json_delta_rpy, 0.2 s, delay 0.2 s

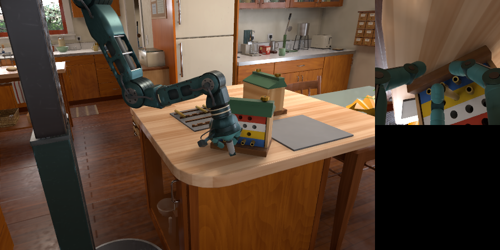R 418 -278 976, 39 36 -85, 21 86 46, 32, tips 0 -26 152, 23 13 152, -17 10 150. Base. Camera -22 -971 1377, 36 86 -37, 92 -40 -3

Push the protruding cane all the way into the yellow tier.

{"arm": {"position": {"x": 15.1, "y": 13.6, "z": -0.6}, "grip": 0.26, "middle": {"middle_x": -2.8, "middle_y": 1.3, "middle_z": 1.4}}}
